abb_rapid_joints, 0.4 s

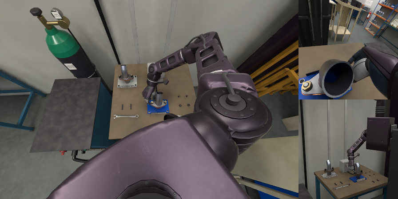R joints 67 49 -118 85 129 -52 -87, 321 -191 97, -33 -7 -94, -21 98 0, 12, tips 12 22 105, 13 56 105, 6 37 58, -8 33 53, -18 33 48. Torso joints 897. Base. Head -32 66. Camera 101 -35 735, 35 -21 -91, -53 -85 0
MoveAbsJ [67.2,49.2,-117.6,85.4,128.9,-52.3,-86.7], vmax, fine, tool0;
g_MoveTo 11.7;
Set_thumb [11.8,22.2,104.7];
Set_index [12.7,56.3,105.3];
Set_middle [5.7,36.7,58.4];
Set_ring [-8.1,33.5,53.3];
Set_little [-18.4,33.4,48.3];
Set_torso [897.4];
Set_base [0.0,0.0,0.0];
Set_head [-32.1,65.9];

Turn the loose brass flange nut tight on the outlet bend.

MoveAbsJ [69.8,45.7,-117.8,85.1,125.6,-59.4,-89.7], vmax, fine, tool0;
g_MoveTo 11.6;
Set_thumb [11.8,22.3,104.8];
Set_index [12.5,55.8,105.2];
Set_middle [5.7,36.5,61.3];
Set_ring [-8.2,33.6,54.9];
Set_little [-17.5,32.4,50.5];
Set_head [-32.0,65.9];
